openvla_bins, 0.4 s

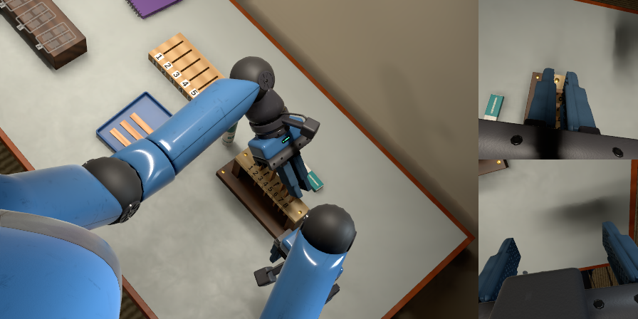R 98 199 1257, -12 44 89, 62 73 -28, 94. L 106 49 1342, 38 81 44, -74 55 -38, 12. Camera 2132, 12 -44 -89

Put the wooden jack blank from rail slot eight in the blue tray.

128 128 128 128 128 128 255 134 104 81 128 128 128 0
